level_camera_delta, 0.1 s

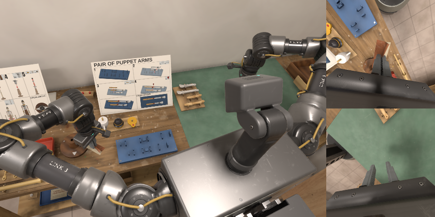R 421 815 743, 0 100 0, 17 0 98, 30. L -259 868 450, 0 100 -1, -47 -1 -88, 2. Base. Camera 1047, 4 80 60, 100 -5 0

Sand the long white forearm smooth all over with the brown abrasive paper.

R500500500500500500500 L501500500500500500503 B500500567
